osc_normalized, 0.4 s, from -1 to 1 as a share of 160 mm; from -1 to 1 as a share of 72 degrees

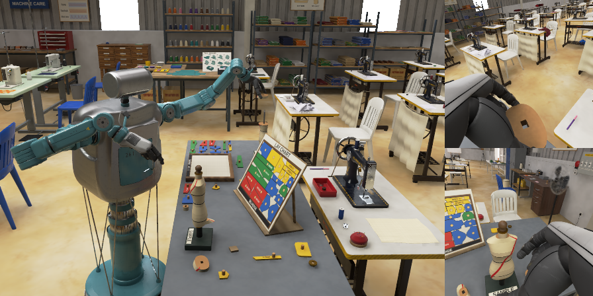R 489 -198 335, 1 58 -81, 100 0 1, 41, tips 15 8 125, 15 85 126, 6 43 74. L 380 696 421, 51 16 -84, 29 -96 0, 50, tips 16 -2 125, 15 -90 125, 7 -45 63. Base. Camera 1519 -1105 854, -58 74 -33, 78 62 1

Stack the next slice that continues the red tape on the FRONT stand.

[0.000, 0.000, 0.000, 0.000, 0.000, 0.000, 0.15, 0.000, 0.000, 0.000, 0.000, 0.000, 0.000, 0.000, 0.000, 0.000, -0.351, 0.398, -0.215, 0.004, -0.018, 0.145, 0.27, 0.000, 0.000, 0.000, 0.000, 0.000, 0.000, 0.000, 0.000, 0.000, 0.000, 0.000, 0.000]
